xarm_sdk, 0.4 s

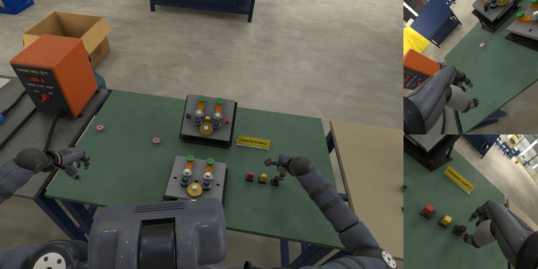R 579 -324 80, 0 0 -100, 100 -3 0, 19, tips 15 23 124, 15 71 126, 6 43 74, -10 40 66, -22 39 59. L 411 409 173, 1 0 -100, -98 17 -1, 17, tips 15 -25 125, 15 -69 126, 7 -43 74, -10 -40 66, -21 -39 59. Base. Camera -34 -47 938, 67 6 -74, 13 -99 4
right.set_servo_cartesian([579.5, -324.4, 79.5, -179.8, 0.0, 88.1])
right.set_gripper_position(164)
right.move_thumb(14.8, 23.5, 124.3)
right.move_index(15.1, 70.6, 125.6)
right.move_middle(6.3, 43.5, 74.0)
right.move_ring(-9.7, 39.9, 65.6)
right.move_little(-21.6, 38.8, 59.4)
left.set_servo_cartesian([411.4, 408.8, 172.7, -179.7, 0.2, -100.0])
left.set_gripper_position(148)
left.move_thumb(15.0, -24.5, 124.6)
left.move_index(15.3, -69.3, 125.6)
left.move_middle(6.6, -43.2, 74.0)
left.move_ring(-9.8, -40.1, 65.6)
left.move_little(-21.0, -39.2, 59.2)
base.move(0.0, 0.0, 0.0)

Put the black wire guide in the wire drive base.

right.set_servo_cartesian([580.5, -325.3, 78.9, -179.9, 0.3, 88.0])
right.set_gripper_position(165)
right.move_thumb(14.9, 23.4, 124.3)
right.move_index(14.9, 70.4, 125.6)
right.move_middle(6.2, 43.3, 73.9)
right.move_ring(-9.7, 39.9, 65.7)
right.move_little(-21.4, 38.8, 59.4)
left.set_servo_cartesian([411.2, 408.9, 172.8, -179.7, 0.2, -100.0])
left.set_gripper_position(150)
left.move_thumb(15.2, -24.4, 124.7)
left.move_index(15.9, -69.4, 125.6)
left.move_middle(6.6, -43.3, 74.2)
left.move_ring(-9.8, -39.8, 65.5)
left.move_little(-20.9, -39.9, 58.5)
